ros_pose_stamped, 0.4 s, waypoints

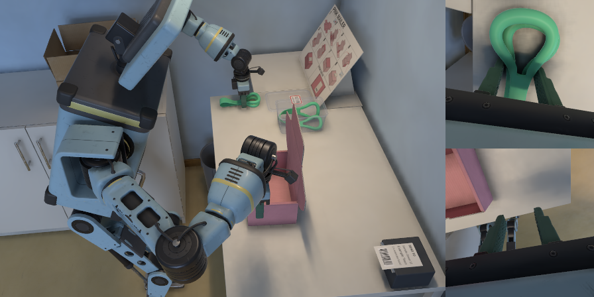R 445 -238 230, 1 1 -100, 8 -100 0, 44. L 390 525 12, 2 0 -100, 12 -99 0, 47. Base. Camera 429 -1000 1172, -7 72 -69, 100 4 -5
right_pose: {position: {x: 0.4453, y: -0.2384, z: 0.2304}, orientation: {x: -0.999, y: -0.040, z: -0.003, w: 0.002}}
right_gripper: {position: 0.0442}
left_pose: {position: {x: 0.3904, y: 0.5249, z: 0.0122}, orientation: {x: -0.998, y: -0.062, z: -0.008, w: 0.001}}
left_gripper: {position: 0.0471}
base: {forward: 0.0000, left: 0.0000, turn_left: 0.000}

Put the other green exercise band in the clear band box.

right_pose: {position: {x: 0.4455, y: -0.2381, z: 0.2304}, orientation: {x: -0.999, y: -0.040, z: -0.003, w: 0.002}}
left_pose: {position: {x: 0.3905, y: 0.5248, z: 0.0101}, orientation: {x: -0.998, y: -0.062, z: -0.008, w: 0.000}}
left_gripper: {position: 0.0305}
base: {forward: 0.0001, left: 0.0002, turn_left: 0.000}
